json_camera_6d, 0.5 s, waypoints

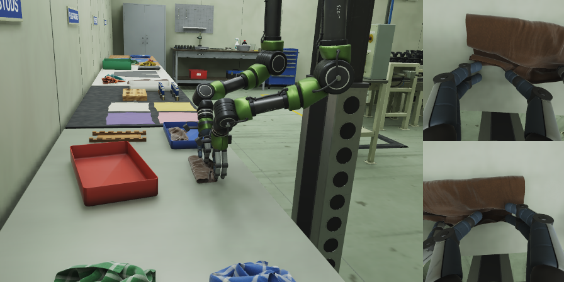R -26 59 1424, -4 96 29, -21 -29 93, 40, tips 0 -29 145, 12 28 147, -12 28 147. L 22 107 1298, -4 96 29, -20 -29 94, 40, tips 0 29 146, 12 -28 147, -12 -28 147. Base. Camera 1316, 4 -96 -29
{"right": {"position": [-0.026, 0.059, 1.424], "rotation": [-0.977, 0.024, -0.211, -0.209, -0.291, 0.934], "gripper": 0.040, "thumb": [0.000, -0.029, 0.145], "index": [0.012, 0.028, 0.147], "middle": [-0.012, 0.028, 0.147]}, "left": {"position": [0.022, 0.107, 1.298], "rotation": [-0.978, 0.024, -0.206, -0.204, -0.288, 0.936], "gripper": 0.040, "thumb": [0.000, 0.029, 0.146], "index": [0.012, -0.028, 0.147], "middle": [-0.012, -0.028, 0.147]}, "base": [0.000, 0.000, 0.000]}

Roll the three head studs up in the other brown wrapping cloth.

{"right": {"position": [-0.012, 0.058, 1.427], "rotation": [-0.978, 0.030, -0.208, -0.207, -0.286, 0.935], "gripper": 0.041, "thumb": [0.000, -0.029, 0.146], "index": [0.012, 0.029, 0.147], "middle": [-0.012, 0.028, 0.147]}, "left": {"position": [0.036, 0.109, 1.301], "rotation": [-0.978, 0.023, -0.206, -0.204, -0.288, 0.936], "gripper": 0.040, "thumb": [0.000, 0.029, 0.146], "index": [0.012, -0.028, 0.147], "middle": [-0.012, -0.028, 0.147]}, "base": [0.000, 0.000, 0.000]}
